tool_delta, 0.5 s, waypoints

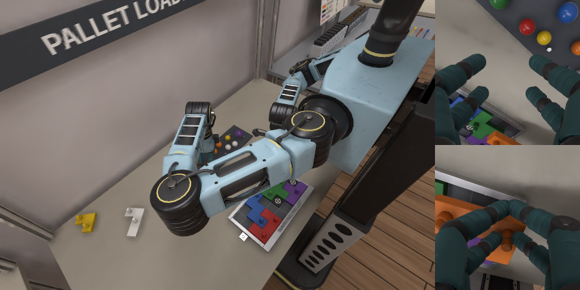R 164 699 515, 1 100 -2, 39 1 92, 0, tips 19 -3 130, 19 6 130, -19 12 130, -19 -13 131. L -88 641 482, 0 100 0, 2 0 100, 40, tips 19 28 131, 19 -28 131, -19 -28 131, -19 28 131. Base. Camera 1651, -6 76 65, 100 8 0

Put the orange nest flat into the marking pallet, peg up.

R497491532501500502500t500523484i500466473m500464475r500537474 L499501500500500501499t500500500i500500500m500499501r500501501 B500500500
